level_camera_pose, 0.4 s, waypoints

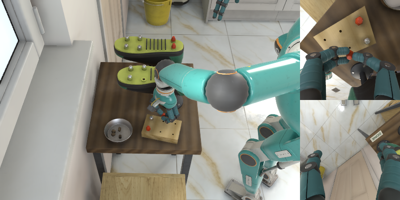R 313 712 1064, 0 100 0, -65 0 -76, 126, tips 0 -75 146, 12 74 147, -12 74 147. L 55 912 674, 0 100 0, -73 0 69, 5, tips 0 13 129, 12 -9 131, -12 -9 131. Base. Camera 971, 0 77 64, 100 -1 0
R578678516500600500435500424126t500500500i500500500m500500500 L514728418500600500427500569005t500500500i500500500m500500500 B500500500

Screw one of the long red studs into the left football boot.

L514713419500600500407500537000t500493496i500507496m500506496
